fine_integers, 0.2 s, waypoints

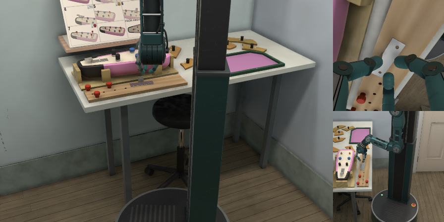R 125 -305 878, 6 2 -100, -30 95 0, 22, tips 0 -19 152, 17 10 152, -16 10 152. Base. Camera 8 1238 1549, 2 -87 -49, -100 -2 1
12509,-30471,87832,-4639,30402,93,2159,0,-1917,15247,1655,956,15245,-1647,951,15237,0,0,0

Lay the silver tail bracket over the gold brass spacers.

13670,-30430,87230,-4582,30042,201,2218,0,-1887,15280,1705,942,15258,-1696,937,15251,0,0,1
